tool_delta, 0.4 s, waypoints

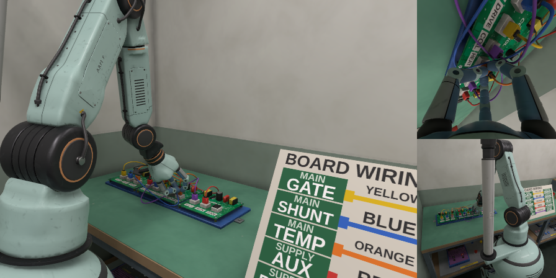R -94 344 924, 38 80 47, 49 -60 63, 6, tips 0 -5 141, 14 2 144, -14 2 144. Base. Camera 401, 0 19 98, 100 -1 0

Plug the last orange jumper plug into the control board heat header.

R500496508500500500497t500508495i475491484m525491484 B500500500
